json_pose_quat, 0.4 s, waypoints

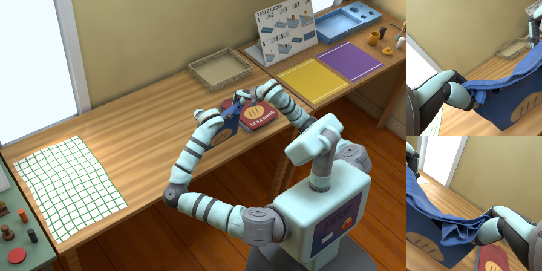R 583 -85 263, 14 27 -95, 99 0 14, 2, tips 12 27 106, 21 40 105, 6 42 106. L 583 79 261, 14 -28 -95, -99 0 -14, 3, tips 13 -27 105, 17 -44 106, 4 -42 106. Base. Camera -342 857 1491, 52 -44 -73, -60 -80 6
{"right": {"position": [0.583, -0.085, 0.263], "rotation": [0.047, -0.693, -0.705, -0.147], "gripper": 0.002, "thumb": [0.012, 0.027, 0.106], "index": [0.021, 0.040, 0.105], "middle": [0.006, 0.042, 0.106]}, "left": {"position": [0.583, 0.079, 0.261], "rotation": [0.050, 0.691, -0.706, 0.150], "gripper": 0.003, "thumb": [0.013, -0.027, 0.105], "index": [0.017, -0.044, 0.106], "middle": [0.004, -0.042, 0.106]}, "base": [0.000, 0.000, 0.000]}

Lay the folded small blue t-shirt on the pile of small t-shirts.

{"right": {"position": [0.583, -0.088, 0.262], "rotation": [0.048, -0.693, -0.704, -0.148], "gripper": 0.000, "thumb": [0.015, 0.053, 0.096], "index": [0.016, 0.029, 0.099], "middle": [0.004, 0.034, 0.102]}, "left": {"position": [0.583, 0.077, 0.261], "rotation": [0.049, 0.691, -0.706, 0.147], "gripper": 0.000, "thumb": [0.015, -0.051, 0.096], "index": [0.016, -0.028, 0.099], "middle": [0.004, -0.034, 0.102]}, "base": [0.000, -0.061, 0.000]}
